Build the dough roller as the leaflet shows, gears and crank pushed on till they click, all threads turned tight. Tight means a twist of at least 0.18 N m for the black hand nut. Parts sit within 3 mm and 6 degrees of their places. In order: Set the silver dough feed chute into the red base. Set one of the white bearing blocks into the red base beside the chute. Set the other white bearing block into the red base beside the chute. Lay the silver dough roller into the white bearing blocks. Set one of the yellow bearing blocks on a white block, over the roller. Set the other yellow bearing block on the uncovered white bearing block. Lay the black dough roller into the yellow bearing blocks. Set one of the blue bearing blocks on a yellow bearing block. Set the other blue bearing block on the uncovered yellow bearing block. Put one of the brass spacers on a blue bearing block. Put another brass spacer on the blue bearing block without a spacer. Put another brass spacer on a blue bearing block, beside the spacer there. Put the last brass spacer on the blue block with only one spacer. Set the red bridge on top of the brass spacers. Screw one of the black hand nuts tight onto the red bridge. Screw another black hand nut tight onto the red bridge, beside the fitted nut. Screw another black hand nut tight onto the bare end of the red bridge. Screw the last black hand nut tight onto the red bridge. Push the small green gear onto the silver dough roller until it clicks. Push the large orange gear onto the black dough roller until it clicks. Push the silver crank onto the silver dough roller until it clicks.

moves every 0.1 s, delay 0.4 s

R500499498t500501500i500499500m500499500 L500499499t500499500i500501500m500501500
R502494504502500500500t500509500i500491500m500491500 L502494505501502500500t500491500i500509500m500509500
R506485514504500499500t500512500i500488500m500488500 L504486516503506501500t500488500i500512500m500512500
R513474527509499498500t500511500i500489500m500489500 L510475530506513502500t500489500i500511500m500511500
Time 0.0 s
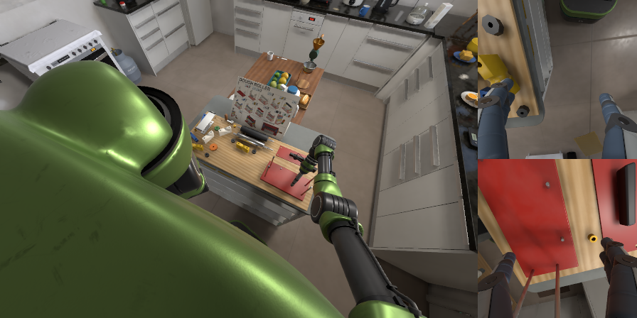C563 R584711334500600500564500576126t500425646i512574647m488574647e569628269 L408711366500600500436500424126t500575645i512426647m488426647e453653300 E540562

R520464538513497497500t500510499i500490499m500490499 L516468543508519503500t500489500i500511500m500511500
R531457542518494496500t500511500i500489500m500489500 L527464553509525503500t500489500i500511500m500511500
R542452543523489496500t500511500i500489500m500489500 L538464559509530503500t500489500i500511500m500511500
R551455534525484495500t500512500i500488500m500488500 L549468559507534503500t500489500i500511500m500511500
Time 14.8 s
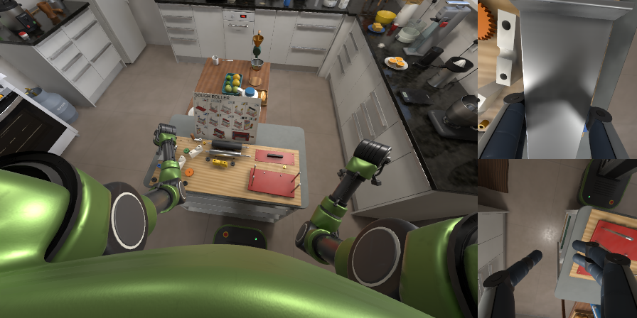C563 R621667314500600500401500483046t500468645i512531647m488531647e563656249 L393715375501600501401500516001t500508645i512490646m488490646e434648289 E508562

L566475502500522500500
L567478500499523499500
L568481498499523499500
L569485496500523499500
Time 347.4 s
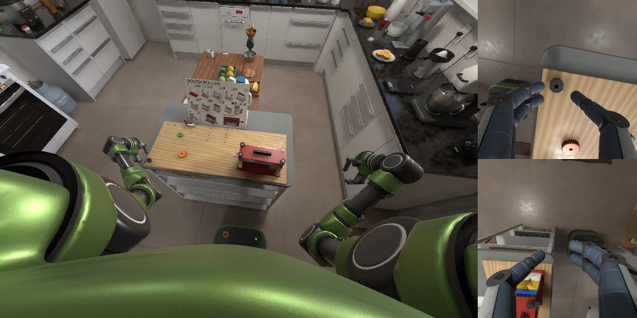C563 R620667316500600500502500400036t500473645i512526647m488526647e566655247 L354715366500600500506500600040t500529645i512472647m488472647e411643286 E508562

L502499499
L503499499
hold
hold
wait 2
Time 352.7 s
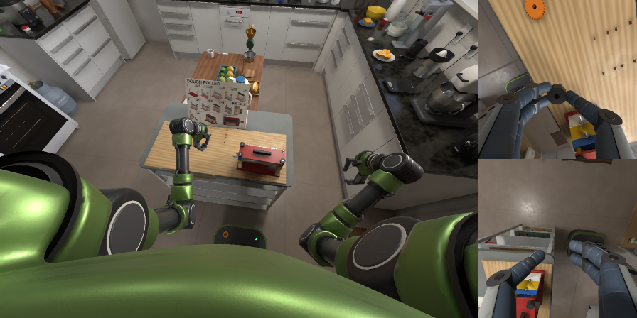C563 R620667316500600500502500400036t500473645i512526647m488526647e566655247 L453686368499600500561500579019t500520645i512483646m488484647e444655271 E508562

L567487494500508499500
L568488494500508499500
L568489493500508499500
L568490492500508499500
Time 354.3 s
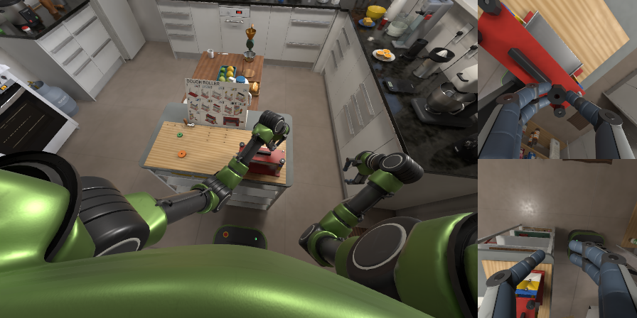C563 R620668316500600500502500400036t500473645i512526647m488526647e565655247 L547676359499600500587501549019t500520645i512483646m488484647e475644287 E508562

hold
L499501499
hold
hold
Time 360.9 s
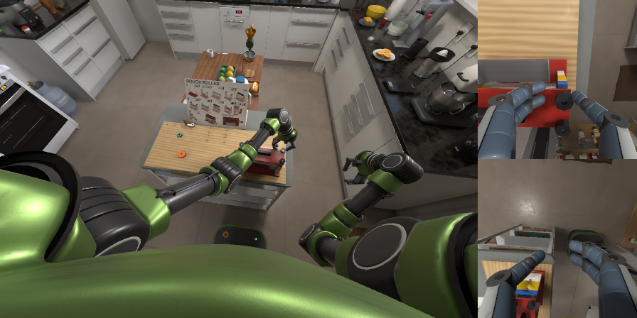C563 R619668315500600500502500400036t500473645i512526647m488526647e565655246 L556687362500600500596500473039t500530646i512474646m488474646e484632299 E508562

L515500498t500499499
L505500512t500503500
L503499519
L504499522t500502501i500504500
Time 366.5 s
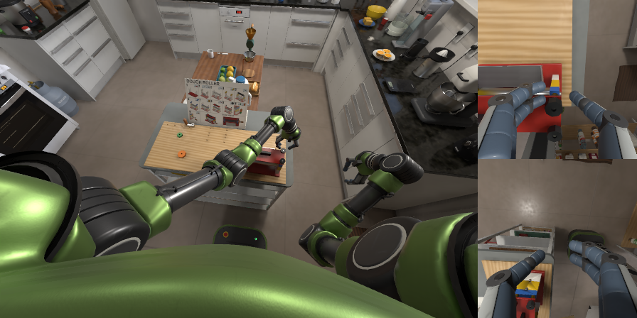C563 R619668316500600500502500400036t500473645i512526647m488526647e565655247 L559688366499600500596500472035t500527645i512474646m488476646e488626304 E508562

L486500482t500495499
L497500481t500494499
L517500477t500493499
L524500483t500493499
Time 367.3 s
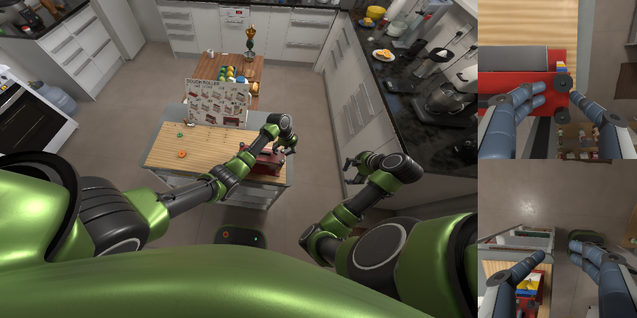C563 R620667316500600500502500400036t500473645i512526647m488526647e566655247 L558688355500600500596500472035t500526645i512474646m488474646e483636295 E508562

L505499524i500505499
L507498521
L511498517i500502500
L497498511m500504500
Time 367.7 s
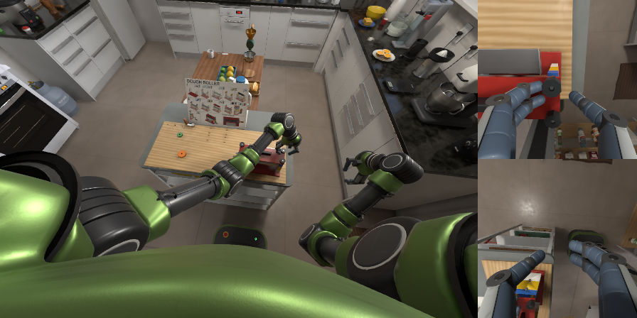C563 R620667316500600500502500400036t500473645i512526647m488526647e566655247 L561688358499600500596501472037t500527645i512470647m488474646e486633298 E508562

L474498505i500499500m500506499
L467499497i500499500m500506499
L478499489m500502500
L492499483m500499500
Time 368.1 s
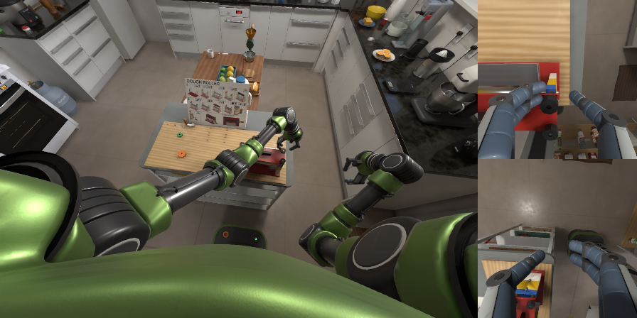C563 R620667316500600500502500400036t500473645i512526647m488526647e566655247 L564688365499600500596501472038t500527646i512475646m488470647e490625304 E508562

L496500479
L491500479t500497499
L486500482t500495498
L497500481t500494498
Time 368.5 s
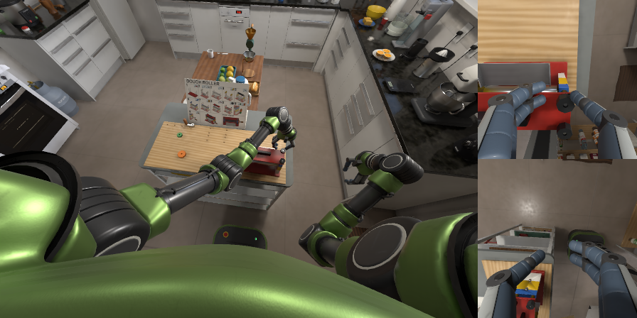C563 R619667315500600500502500400036t500473645i512526647m488526647e565655247 L556687365500600501596500472038t500529646i512474646m488475647e485630302 E508562

L517500477t500492498
L524499483t500493499
L515500497t500499500
L505500512t500502501
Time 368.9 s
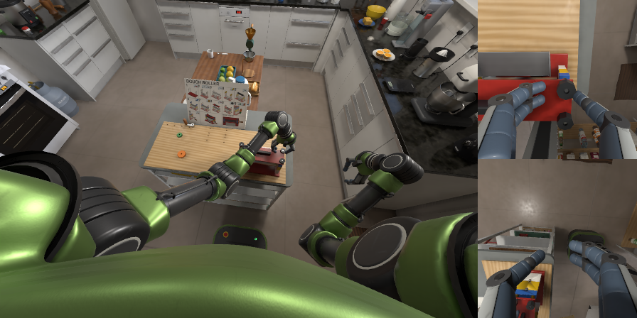C563 R619668316500600500502500400036t500473645i512526647m488526647e565655247 L553687359500600500596500472041t500532646i512474646m488474647e481635297 E508562

L504499520
L505499522i500503500
L505498523i500505500
L507499521
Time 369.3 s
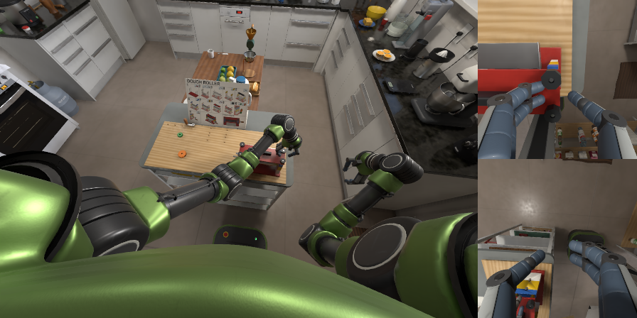C563 R620667316500600500502500400036t500473645i512526647m488526647e566655247 L560688355499600500596501472035t500525645i512472647m488474647e485635295 E508562

L511498517i500501500
L497499511m500504500
L474498505m500506499
L467500497m500506499
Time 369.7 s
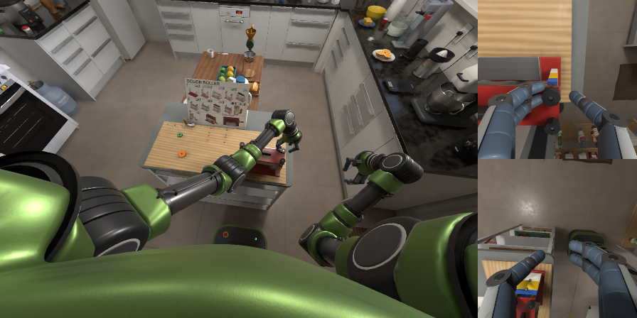C563 R620667316500600500502500400036t500473645i512526647m488526647e566655247 L561688362499600500596501472037t500527646i512474647m488471647e488629301 E508562

L478499489m500501500
L492499483
L496499479
L492500479
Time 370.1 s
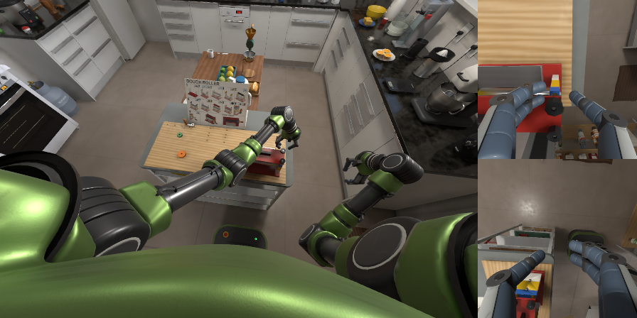C563 R619668316500600500502500400036t500473645i512526647m488526647e565655247 L558688366499600500596501472036t500527646i512474647m488474647e488626304 E508562

L486500482t500495499
L497500480t500493499
L517500476
L524500483t500493499
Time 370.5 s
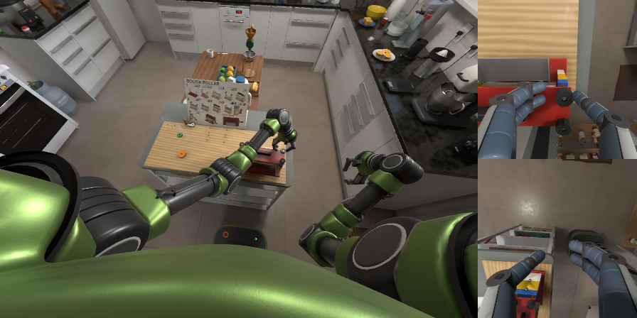C563 R619668315500600500502500400036t500473645i512526647m488526647e565655246 L556687361500600500596500472040t500532646i512474647m488474647e484632299 E508562

L515500497t500499500
L505500512t500501500
L504499520t500502500
L505499523t500502500i500503499
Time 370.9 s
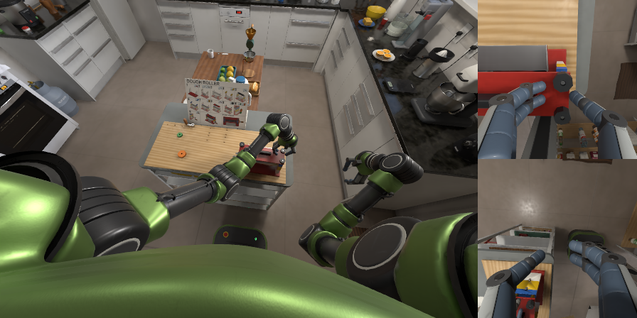C563 R620667316500600500502500400036t500473645i512526647m488526647e566655247 L558688355500600500596500472035t500526645i512474647m488474647e483636295 E508562

L505498523i500505499
L507498520i500505499
L511498517i500501500
L497498511m500504499
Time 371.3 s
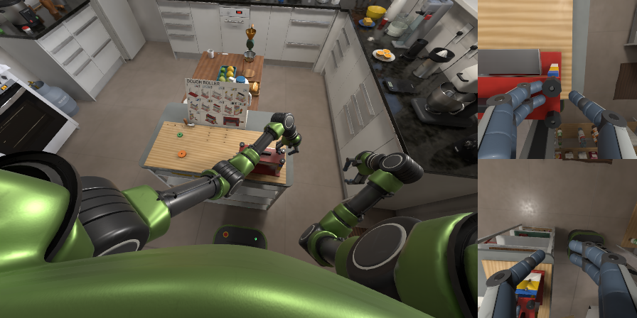C563 R620668316500600500502500400036t500473645i512526647m488526647e566655247 L560688358499600500596501472037t500526645i512470648m488474647e486633298 E508562

L474499505m500505499
L467499497m500506498
L478499489m500502500
L494498488m500499500
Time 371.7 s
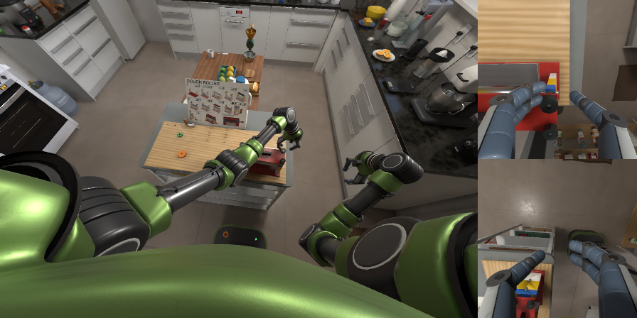C563 R620667316500600500502500400036t500473645i512526647m488526647e566655247 L564688365499600500596501472038t500527645i512475647m488470648e490625304 E508562

L500500490
Lt500497499m500499500
Lt500496499
hold
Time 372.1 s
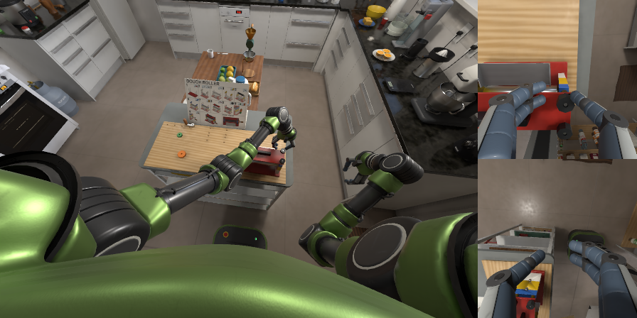C563 R619667315500600500502500400036t500473645i512526647m488526647e565655247 L556687365500600501596500472038t500530646i512474647m488475646e485630302 E508562

Lt500496500
L496499493
L494499486
L489500482t500495499
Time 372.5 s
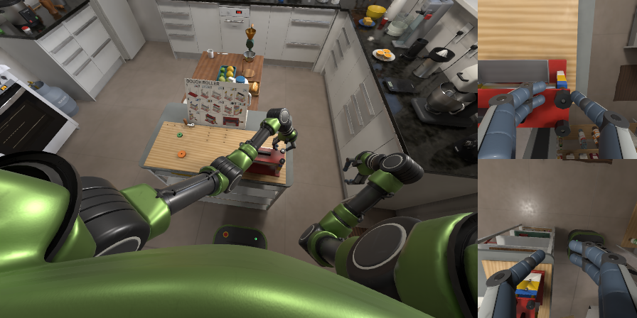C563 R619668316500600500502500400036t500473645i512526647m488526647e565655247 L556687363500600500596500472038t500529645i512474647m488474646e484631300 E508562

L485501482
L496501479t500492498
L516500476t500490498
L523499483t500491498
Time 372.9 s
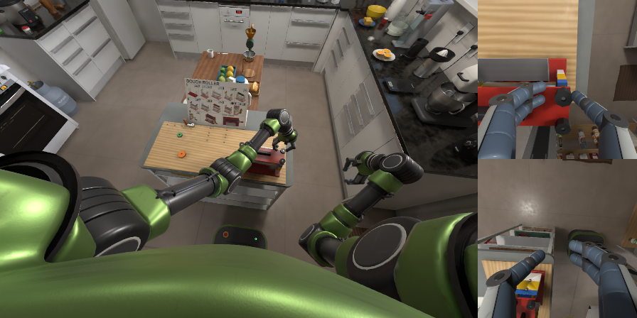C563 R619668315500600500502500400036t500473645i512526647m488526647e565655246 L556687361500600501596500472039t500531646i512474647m488474646e484632299 E508562

L515500498t500499500
L505500512t500503501
L504499520t500504501
L505499522
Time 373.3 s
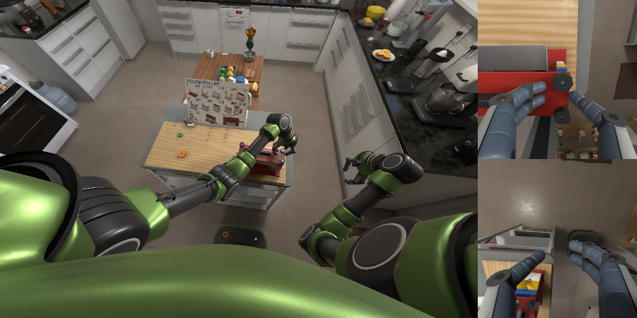C563 R619667316500600500502500400036t500473645i512526647m488526647e566655247 L557688355500600500596500472033t500524645i512474647m488474646e483636295 E508562

L505498523t500502500i500504499
L507498520
L511498516
L497498510m500505499
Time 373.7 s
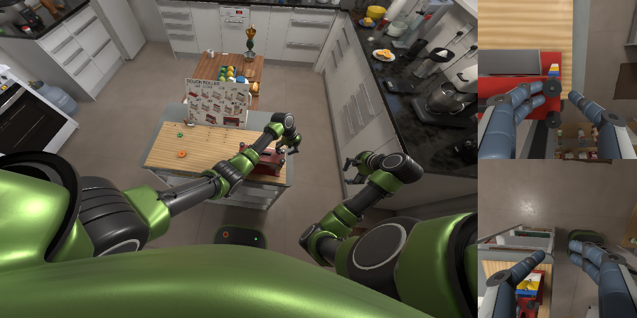C563 R620668316500600500502500400036t500473645i512526647m488526647e565655247 L560688358499600500596501472036t500526645i512470647m488474646e486633297 E508562

L474499504
L467500497m500505499
L478499490m500501500
L492499483
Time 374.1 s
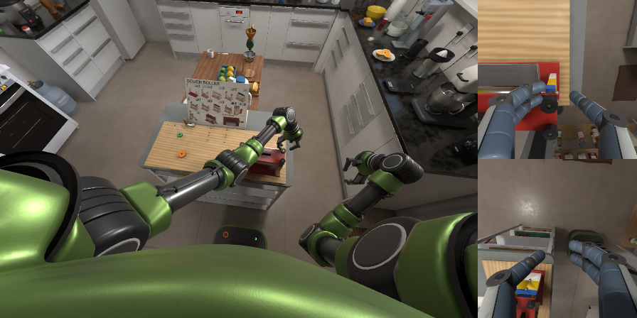C563 R620667316500600500502500400036t500473645i512526647m488526647e566655247 L564688365499600500596500472038t500527645i512474646m488470647e490625304 E508562

L496499479
L492500476m500499500
L486500476t500497499
L497501472t500496499
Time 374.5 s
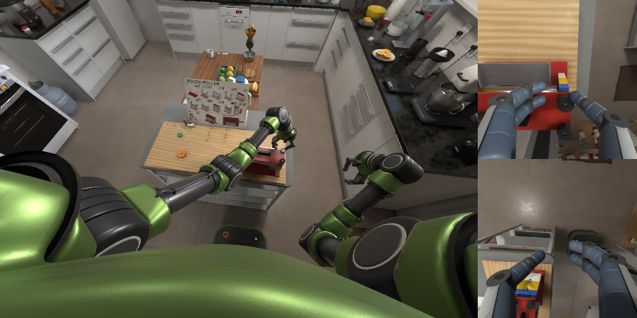C563 R619667316500600500502500400036t500473645i512526647m488526647e565655247 L556687365500600501596500472037t500529646i512474646m488475646e485630302 E508562

L515503466t500494499
L520504472t500492499
L513500494t500495500
L505500513t500500501
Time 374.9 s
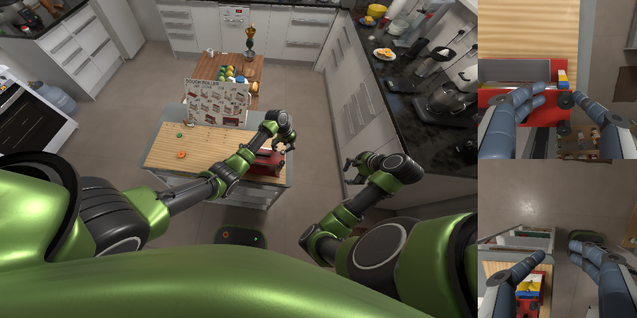C563 R619668315500600500502500400036t500473645i512526647m488526647e564655245 L554686360501600502597500474041t500532646i512474646m488474646e481635295 E508562

L504500522
L506500526t500502500i500501500
L506499525i500503500
L507498520
